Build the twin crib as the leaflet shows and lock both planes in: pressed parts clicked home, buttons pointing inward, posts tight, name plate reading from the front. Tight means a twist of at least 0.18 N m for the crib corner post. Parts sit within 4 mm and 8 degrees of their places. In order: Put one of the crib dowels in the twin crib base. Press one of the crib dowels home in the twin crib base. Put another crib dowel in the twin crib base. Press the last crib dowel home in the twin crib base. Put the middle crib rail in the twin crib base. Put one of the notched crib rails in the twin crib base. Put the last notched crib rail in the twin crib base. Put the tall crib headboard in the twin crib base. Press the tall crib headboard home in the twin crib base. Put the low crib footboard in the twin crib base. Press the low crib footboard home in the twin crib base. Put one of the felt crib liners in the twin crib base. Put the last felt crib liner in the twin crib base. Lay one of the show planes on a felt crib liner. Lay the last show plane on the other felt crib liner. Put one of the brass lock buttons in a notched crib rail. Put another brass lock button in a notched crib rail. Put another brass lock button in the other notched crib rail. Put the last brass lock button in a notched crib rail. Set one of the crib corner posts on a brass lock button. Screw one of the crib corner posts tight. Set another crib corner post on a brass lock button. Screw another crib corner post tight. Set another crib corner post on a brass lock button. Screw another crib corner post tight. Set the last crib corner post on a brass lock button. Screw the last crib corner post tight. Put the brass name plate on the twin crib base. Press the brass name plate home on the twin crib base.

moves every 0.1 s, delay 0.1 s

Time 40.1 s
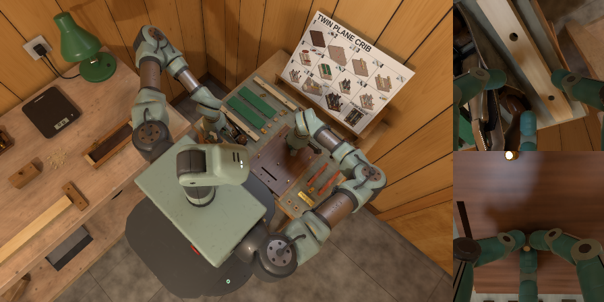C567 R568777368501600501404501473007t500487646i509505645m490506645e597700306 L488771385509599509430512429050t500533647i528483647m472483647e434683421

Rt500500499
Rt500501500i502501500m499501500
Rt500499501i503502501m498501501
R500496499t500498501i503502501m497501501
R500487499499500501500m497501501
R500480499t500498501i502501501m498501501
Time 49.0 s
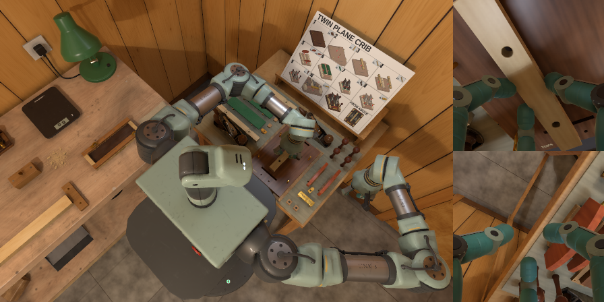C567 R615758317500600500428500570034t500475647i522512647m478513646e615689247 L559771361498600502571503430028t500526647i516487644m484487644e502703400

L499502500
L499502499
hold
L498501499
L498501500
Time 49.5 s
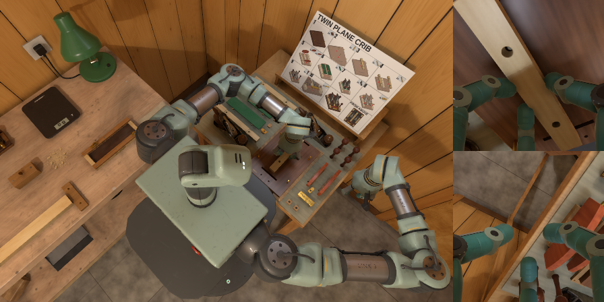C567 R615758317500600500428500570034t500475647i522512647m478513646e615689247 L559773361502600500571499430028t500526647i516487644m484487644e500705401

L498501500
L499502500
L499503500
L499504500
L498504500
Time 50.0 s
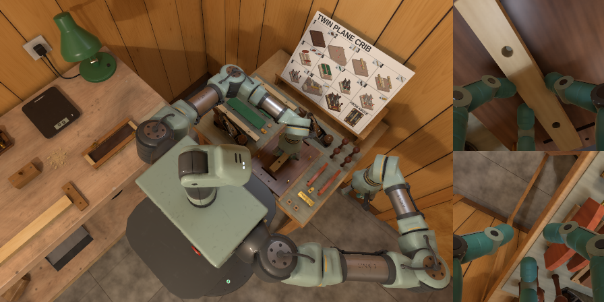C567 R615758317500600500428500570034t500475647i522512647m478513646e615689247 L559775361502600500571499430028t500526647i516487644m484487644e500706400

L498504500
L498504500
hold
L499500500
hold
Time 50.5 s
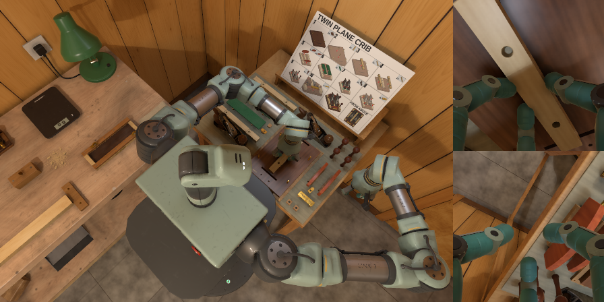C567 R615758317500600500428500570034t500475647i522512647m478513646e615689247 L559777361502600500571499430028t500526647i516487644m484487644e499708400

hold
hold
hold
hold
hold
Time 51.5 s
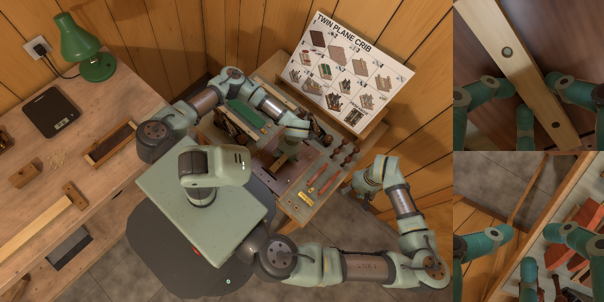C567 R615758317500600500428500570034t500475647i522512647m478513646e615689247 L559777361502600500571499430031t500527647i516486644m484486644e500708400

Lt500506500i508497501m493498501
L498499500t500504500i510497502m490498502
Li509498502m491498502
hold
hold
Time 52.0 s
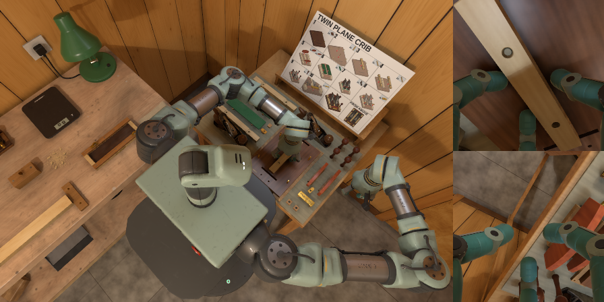C567 R615758317500600500428500570034t500475647i522512647m478513646e615689247 L559777361502600500571499430048t500533647i527483646m473484646e500708400

Li501500500
hold
L499492500
L499477500
L498468508500505500500
L497471526501515501500e494476512
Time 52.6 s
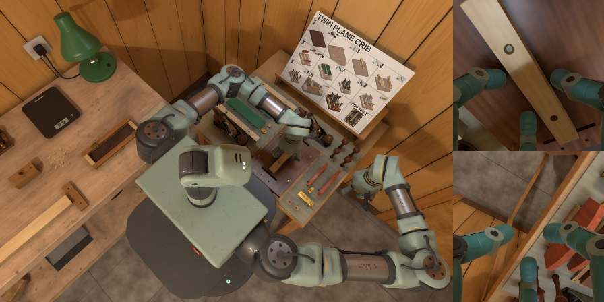C567 R615758317500600500428500570034t500475647i522512647m478513646e615689247 L559775361502600500571499430050t500533647i528483646m472483646e500706400

L496482546502526502500
L496490561503534502500
L495495569503538502500
L495497571504540502500
L495497571504541501500
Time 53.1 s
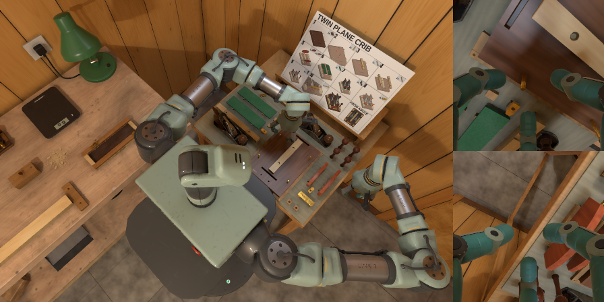C567 R615758318500600500428500570034t500475647i522512647m478513646e615689248 L558766385500600503533503406050t500533647i528483646m472483646e494694408

L495498571504541500500
L495499571504541500500
L494500571504541499500
L495501570504540499500
L494503569504539498500
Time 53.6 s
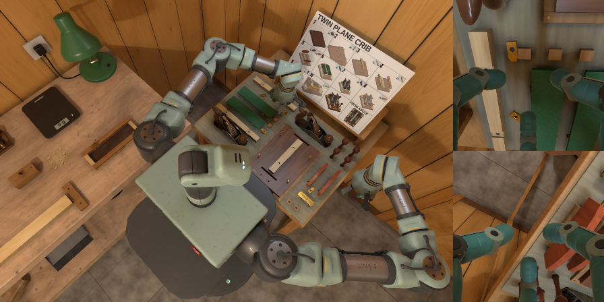C567 R615758317500600500428500570034t500475647i522512647m478513646e615689247 L556766415502600508475508404050t500533647i528483646m472483646e487687412

L495506560504535498500
L495509546503527498500
L497509529502518499500
L498506513
hold
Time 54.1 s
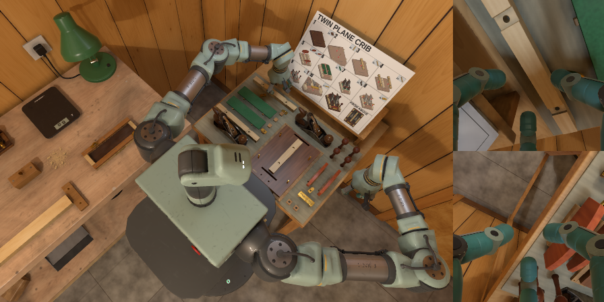C567 R615758318500600500428500570034t500475647i522512647m478513646e615689247 L555770441509599509432513428050t500533647i528483646m472483646e485690413

hold
hold
L498498499
hold
hold
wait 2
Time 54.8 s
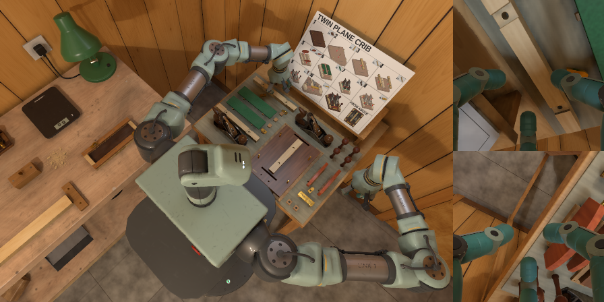C567 R615758317500600500428500570034t500475647i522512647m478513646e615689247 L555771441509599510431514429050t500533647i528483646m472483646e485691413

L498509498
L498519498500500499500
L498527498
L499525499
L499517499
hold
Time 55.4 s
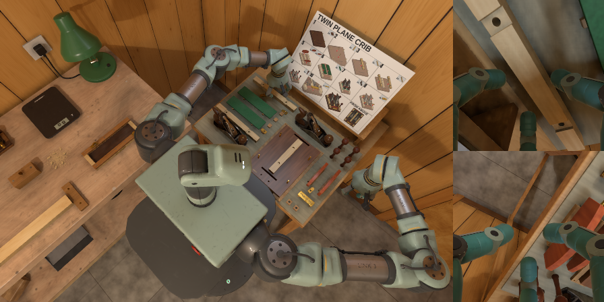C567 R615758317500600500428500570034t500475647i522512647m478513646e615689247 L555779441510599510431514429050t500533647i528483646m472483646e486696411

hold
hold
hold
Lt500495500i497502500m503502500
Lt500488500i490506500m509506500
Lm509506500
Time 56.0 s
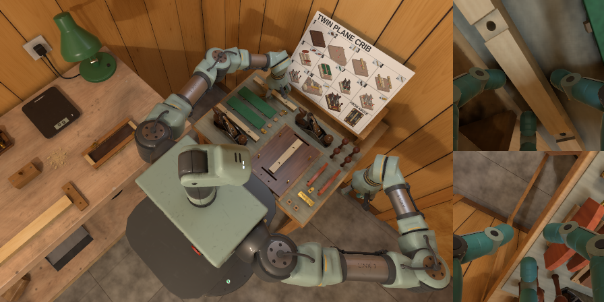C567 R615758317500600500428500570034t500475647i522512647m478513646e615689247 L555781441510599510431514429049t500532647i528483646m472483646e487698411

Lt500494500i496503500m505503500
Lt500501499i496503500m504503500
Lt500495498i496503498m503503498
Lt500491497i492506497m507505497
Lt500488496i490507495m510506495
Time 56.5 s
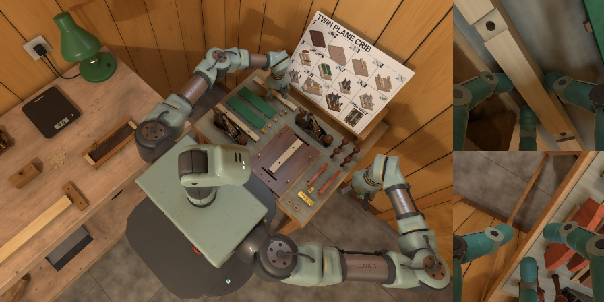C567 R615758317500600500428500570034t500475647i522512647m478513646e615689247 L555781441510599510431514429032t500525647i520488647m480488647e487698411

L498496499
L498488499
L498476499t500489496i496506497m503506498
L499463497
L499454494500498500500e496476506
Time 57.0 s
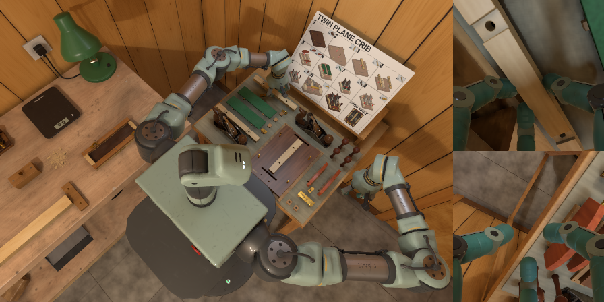C567 R615758318500600500428500570034t500475647i522512647m478513646e615689247 L555778441510599510431514429024t500524647i514488645m486488644e486695412

L501445483500493501500
L503441471499487501500
L506445455498479501500
L508456443497474501500i498507498m502507498
L510470434497469502500
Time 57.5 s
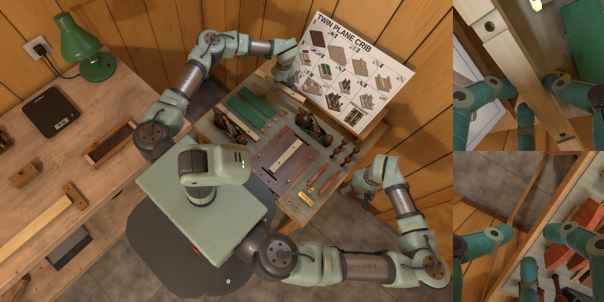C567 R615758318500600500428500570034t500475647i522512647m478513646e615689247 L556754432508599510442513419024t500524647i514488644m485488644e483680415

L511481430497467502500
L510490428496466501500
L510495427496466500500
L510498426496465500500e529511483
L510499426496465500500e531516481
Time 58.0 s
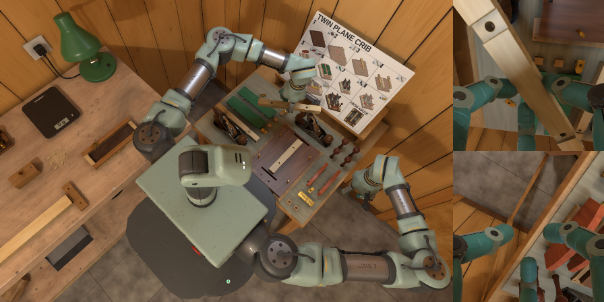C567 R615758317500600500428500570034t500475647i522512647m478513646e615689247 L561746400502600508489508401025t500524647i514489644m485489644e492675410

L510501427496465499500i499508498m501507498
L510502428496465498500
L510509428496466498500
L509516430496467498500
L508527438497470498500
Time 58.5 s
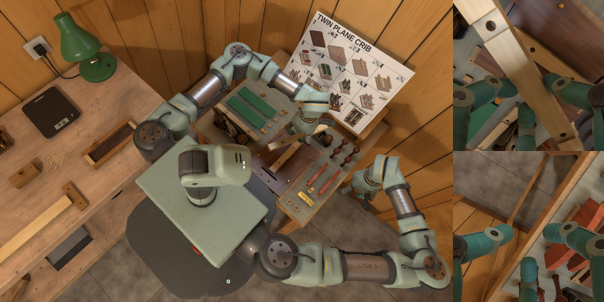C567 R615758317500600500428500570034t500475647i522512647m478513646e615689247 L567748366500600502543502410025t500524647i515489644m485489644e506683400

L506537448498475498500
L504540467498484499500
L501535483499492499500t500488495i499507499m500507499
L499521496
hold
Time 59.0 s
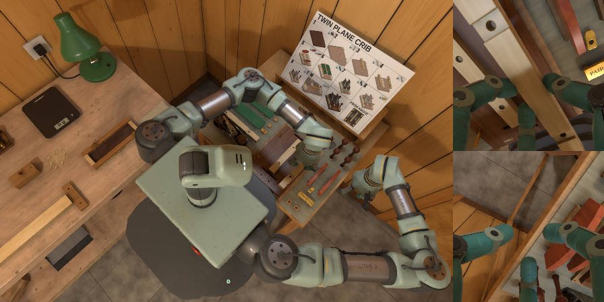C567 R615758317500600500428500570034t500475647i522512647m478513646e615689248 L570763345501600499571499429025t500524647i515489645m485489644e514698389

L498500500
hold
hold
hold
L499500500500499501500
L499501501501499502500t500487495i500508499m499507499
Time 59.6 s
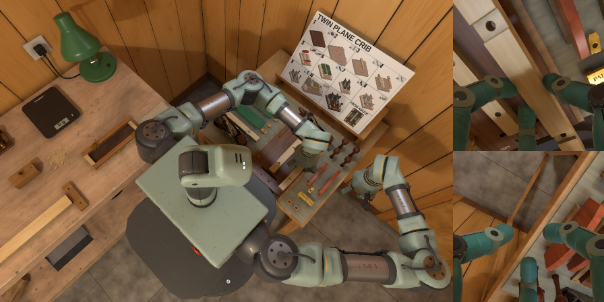C567 R615758317500600500428500570034t500475647i522512647m478513646e615689248 L570766345502600500571498430025t500524647i515489645m485489644e514699389

L499503501
L499502501
L498502500
L498501500
L498501500
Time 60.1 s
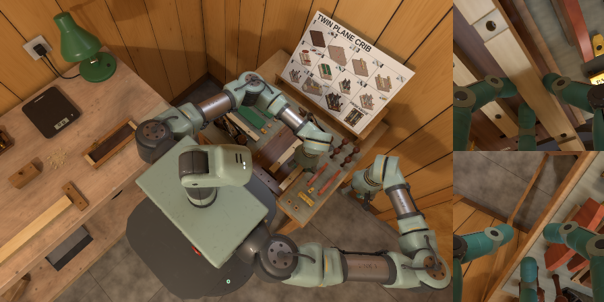C567 R615758317500600500428500570034t500475647i522512647m478513646e615689248 L570767345500600500572500430025t500524647i515489645m484489645e515700388

Le501505498
L499500500
L499501500
L499502500
L498503500
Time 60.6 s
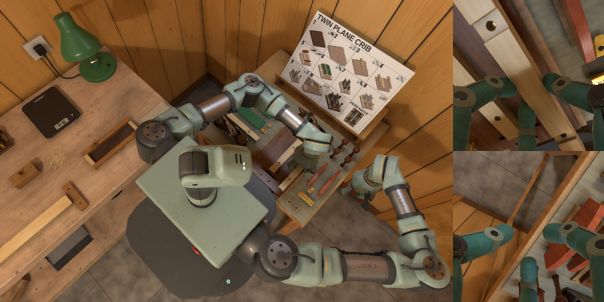C567 R615758317500600500428500570034t500475647i522512647m478513646e615689248 L570769345500600500572500430025t500524647i515489645m484489645e515701388

L498504500
L498505500
L499505500
L499505499
L499505500
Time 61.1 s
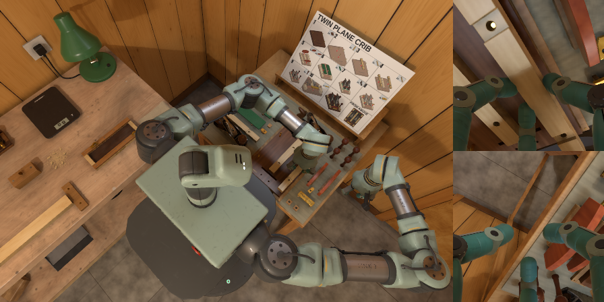C567 R615758317500600500428500570034t500475647i522512647m478513646e615689248 L570771345500600500572500430025t500524647i515489645m484489645e515703388

L498505500
L498505500
L498505500
L498505500
L498505500
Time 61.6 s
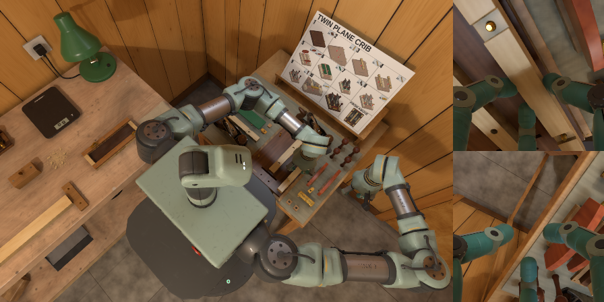C567 R615758317500600500428500570034t500475647i522512647m478513646e615689248 L570774345500600500572500430025t500524647i515489645m484489645e514705387

L499505500
L499504500
L499502500
hold
hold
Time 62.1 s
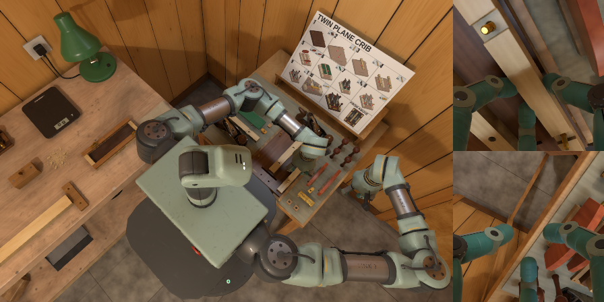C567 R615758317500600500428500570034t500475647i522512647m478513646e615689248 L570777345500600500572500430025t500524647i515489645m484489645e514706386

Lt500494498i500504499m499503500
Lt500499500i499500500m501500500
Lt500502500i501499500m499499500
Lt500503500i503499500m497499500
Lt500504499i505499500m495499500
Lt500507500i511496501m490496501
Lt500512499i516493501m484493501
Li514494501m487494502
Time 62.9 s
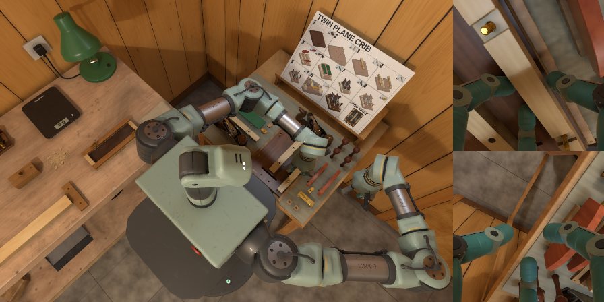C567 R615758317500600500428500570034t500475647i522512647m478513646e615689248 L570777345500600500572500430035t500529647i519487646m480487645e514707386

Lm491496501
Lt500502500
Li502499500
hold
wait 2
L498487499
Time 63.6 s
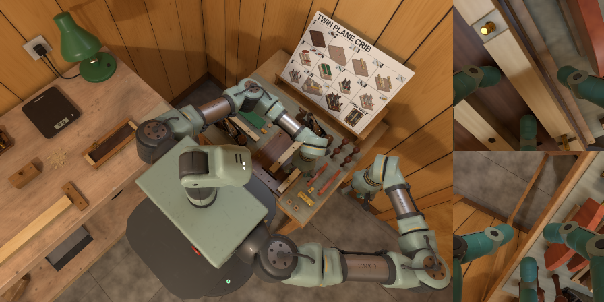C567 R615758317500600500428500570034t500475647i522512647m478513646e615689248 L570777345500600500572500430061t500539647i533481646m467481646e514707386

L498466499
L490452505500495500500
L473452514500485500500
L455463525499474500500e466491537
L442476532499466499500
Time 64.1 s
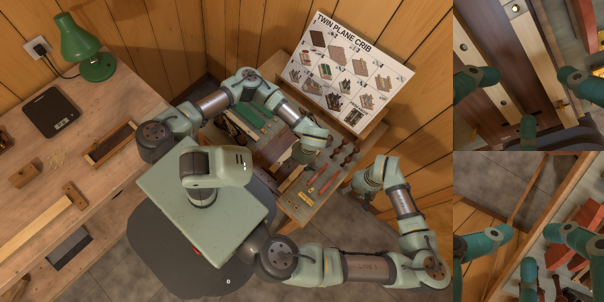C567 R615758317500600500428500570034t500475647i522512647m478513646e615689248 L567763347500600501576500435062t500539647i533480646m467481646e513698392

L435487536499462499500
L432494537499460499500
L432497536499460499500
L433498536500460500500
L433499536500460500500
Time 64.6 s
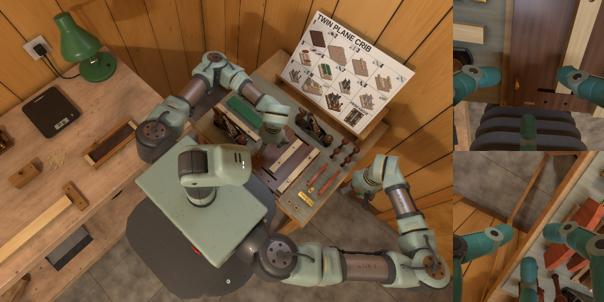C567 R614758318500600500428500570034t500475647i522512647m478513646e615689247 L539757363503600500599497488062t500539647i533480646m467481646e486701411

L434499537500460500500e423510518
L433500536500461499500e418509512
L435500535501461499500e419505506
L442499531501466500500e427500501
L454499525501473500500
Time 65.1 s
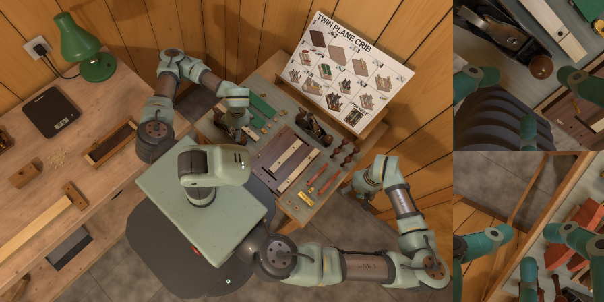C567 R614758318500600500428500570034t500475647i522512647m478513646e615689247 L506757381505600502583495555062t500539647i533480646m467481646e449705419

L470499516500482500500
L485499508
hold
hold
hold
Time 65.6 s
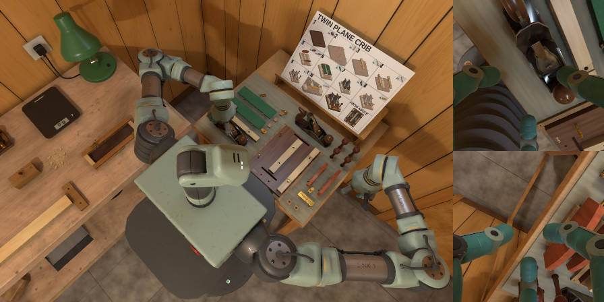C567 R614758318500600500428500570034t500475647i522512647m478513646e615689248 L496757387504600503570495571062t500539647i533480646m467481646e431704417

hold
hold
hold
L500499499
hold
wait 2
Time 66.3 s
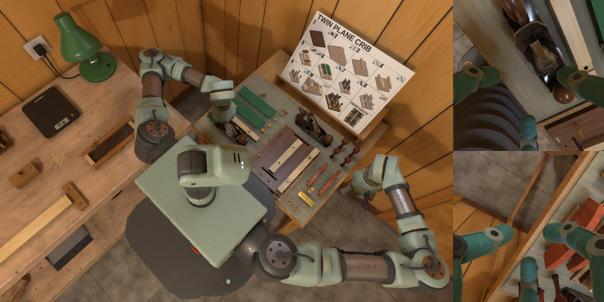C567 R614758318500600500428500570034t500475647i522512647m478513646e615689248 L496757387504600503570495571062t500539647i533480646m467481646e432704418

Lt500508500i497502500m503502500
Li498502501m502502501
Lt500509500i498502501m502502501
Lt500509500i498501501m502501501
Lt500509500i497501501m503501501
Lt500509500
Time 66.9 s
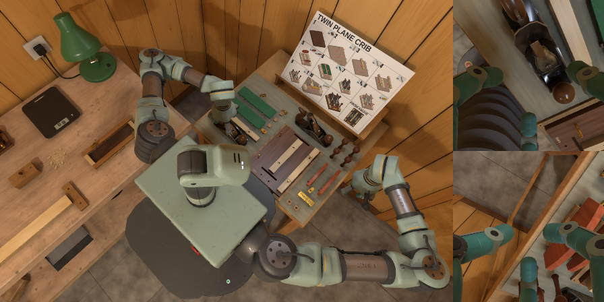C567 R614758318500600500428500570034t500475647i522512647m478513646e615689248 L496757387504600503570495571065t500551647i531482647m469482647e432704418

Lt500508499i498501501m502501501
Lt500507500i498502501m502502501
Lt500505500i498502501m502502501
Lt500503500i497502500m503502500
Lt500503500i496502500m504502500
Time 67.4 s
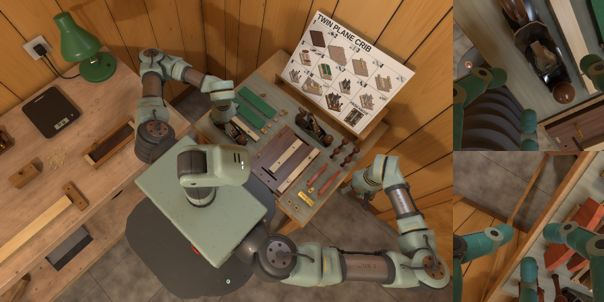C567 R614758318500600500428500570034t500475647i522512647m478513646e615689248 L496757387504600503570495571068t500562647i528484649m472484649e432704418

Lt500503500i496502500m504502500
Li496502500m504502500
L499501499t500499500i488507498m512507498
L499510499
L499520500501499500500
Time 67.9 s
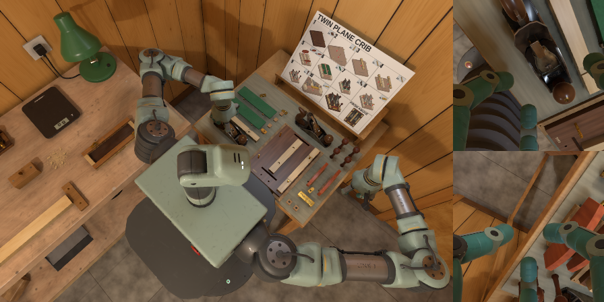C567 R614758318500600500428500570034t500475647i522512647m478513646e615689248 L496757387504600503570495571056t500564647i519489648m481489648e432704418

L499528500
L499532500
L499533500
L499533500
L499530499
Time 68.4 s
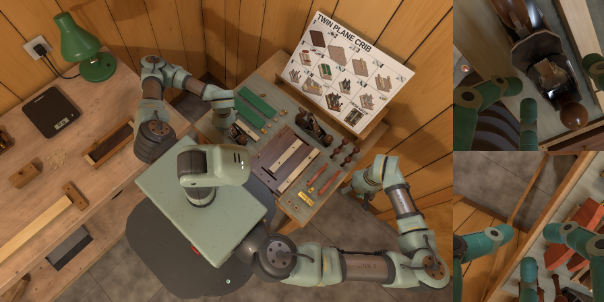C567 R614758318500600500428500570034t500475647i522512647m478513646e615689248 L496771388503600504570495571046t500563647i513493647m487493647e431711415

L499525499
L499515499
L499507500
hold
Lt500502500
